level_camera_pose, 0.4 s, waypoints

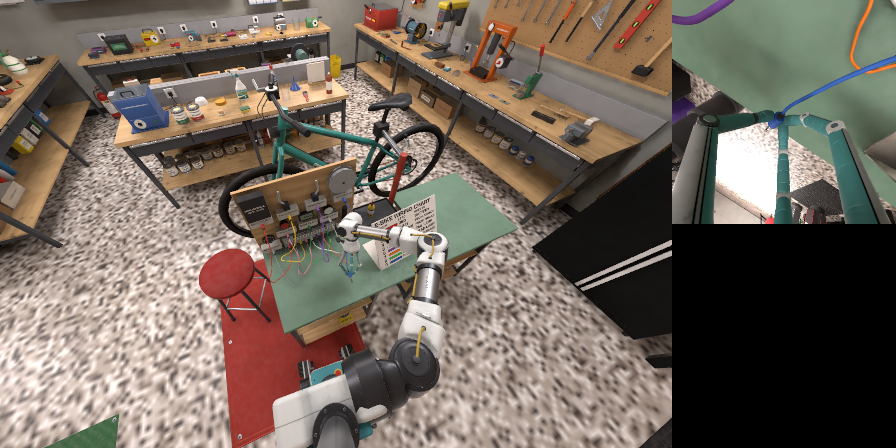R 69 1078 484, 1 90 -44, 91 17 37, 7, tips 0 -22 198, 3 1 200, -4 1 200. Base. Camera 1167, -1 81 59, 100 1 0
R517770371501590456591517537007t500500500i500500500m500500500 B500500500

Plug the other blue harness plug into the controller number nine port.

R517756372494598481532520593037t500524491i466481479m535481479
